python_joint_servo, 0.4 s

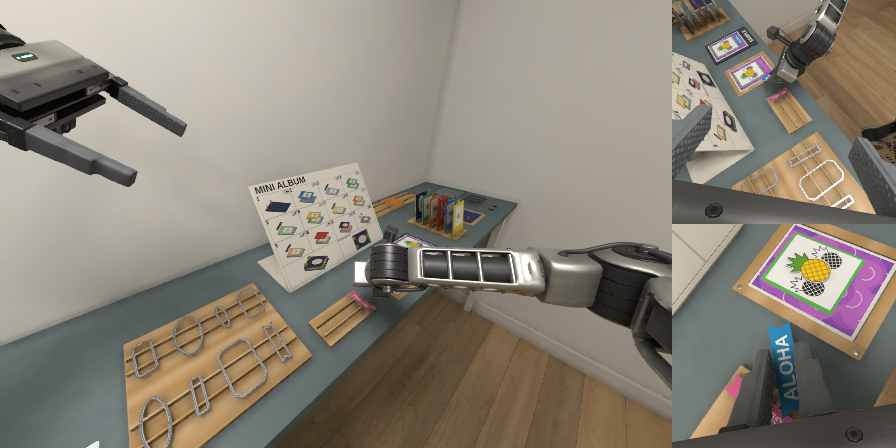R joints 81 38 -93 107 -142 79 87, 546 -157 863, 65 -13 -75, -19 -98 0, 17. L joints 95 52 -49 88 -55 91 -51, 440 178 1204, 13 -78 -61, -95 8 -31, 110. Torso joints 343. Base. Camera 131 -11 1246, 88 -10 -46, -12 -99 0
right.servo_j([1.406, 0.670, -1.628, 1.870, -2.474, 1.380, 1.524])
right.gripper.move(0.017)
left.servo_j([1.661, 0.916, -0.854, 1.542, -0.964, 1.591, -0.895])
left.gripper.move(0.110)
torso.move(0.343)
base.move(0.000, 0.000, 0.000)

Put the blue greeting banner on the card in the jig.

right.servo_j([1.414, 0.629, -1.622, 1.712, -2.455, 1.484, 1.660])
right.gripper.move(0.014)
